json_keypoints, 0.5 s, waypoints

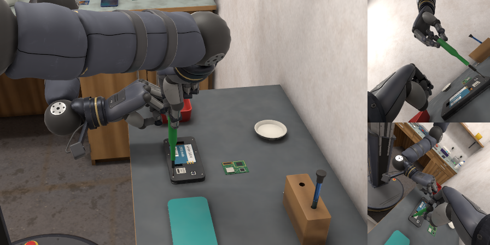R 438 -162 1027, -2 1 -100, -36 93 2, 2, tips 15 34 124, 16 57 125, 6 45 63, -10 43 56, -22 42 51. L 429 -50 955, 84 25 -49, -51 3 -86, 0, tips 21 -44 80, 18 -48 125, 6 -43 74, -10 -40 67, -22 -39 60. Base. Camera 509 -868 1489, -6 83 -56, 100 7 -1
{"right": {"points": [440.4, -163.5, 1146.5, 442.0, -172.3, 1026.3, 433.9, -151.3, 1026.8], "thumb": [15.2, 33.7, 123.9], "index": [15.8, 57.5, 125.4], "middle": [6.4, 44.8, 63.0], "ring": [-10.3, 43.3, 56.1], "little": [-22.1, 41.6, 50.6]}, "left": {"points": [328.2, -79.3, 1013.8, 423.5, -49.6, 946.4, 433.7, -50.1, 963.6], "thumb": [20.9, -44.3, 80.4], "index": [17.6, -47.9, 124.6], "middle": [6.0, -43.4, 74.3], "ring": [-10.1, -39.8, 66.6], "little": [-22.3, -38.7, 59.9]}, "base": [0.0, 0.0, 0.000]}

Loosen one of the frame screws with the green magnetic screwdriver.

{"right": {"points": [436.7, -165.1, 1146.7, 432.1, -170.7, 1026.5, 441.0, -152.8, 1027.0], "thumb": [18.9, 61.5, 112.0], "index": [21.8, 29.4, 111.5], "middle": [6.3, 44.3, 63.7], "ring": [-10.6, 42.7, 55.8], "little": [-21.7, 41.6, 50.5]}, "left": {"points": [328.4, -79.1, 1014.2, 423.6, -49.3, 946.8, 433.9, -49.8, 964.0], "thumb": [21.0, -44.0, 79.8], "index": [17.2, -47.6, 124.3], "middle": [6.3, -43.5, 75.5], "ring": [-10.1, -39.9, 66.5], "little": [-22.1, -38.9, 60.0]}, "base": [0.6, 0.0, 0.001]}
